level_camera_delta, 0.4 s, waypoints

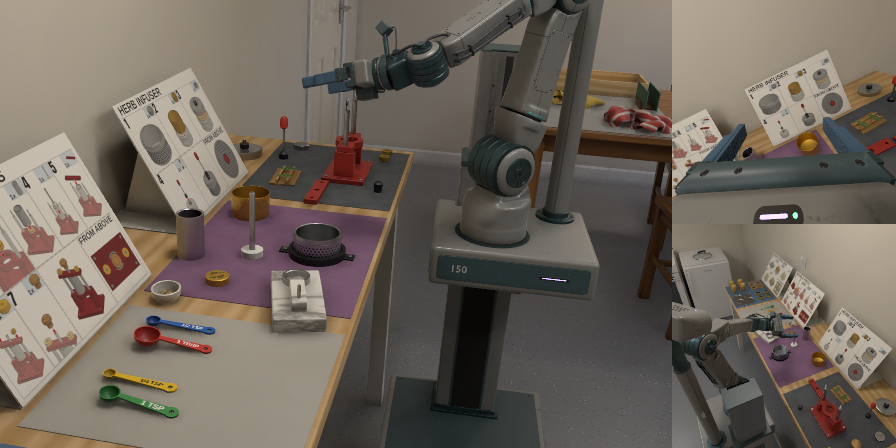R -15 332 1501, -89 29 34, 42 27 87, 110. Base. Camera 651, 2 39 92, 100 -4 0

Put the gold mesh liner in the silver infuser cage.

R500500500 B472500496
